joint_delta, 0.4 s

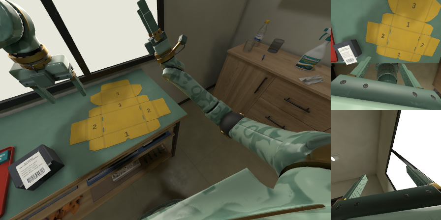R joints 47 21 -30 91 15 41 49, 594 -136 476, 37 36 86, 93 -17 -33, 110. L joints 100 31 -79 89 133 -125 101, 537 156 288, 6 -1 -100, 0 -100 1, 80. Torso joints 317. Base. Head -22 50. Camera 146 -29 568, 59 -24 -77, -37 -93 0

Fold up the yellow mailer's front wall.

R489529503555629224092500 L501500500500501500500500
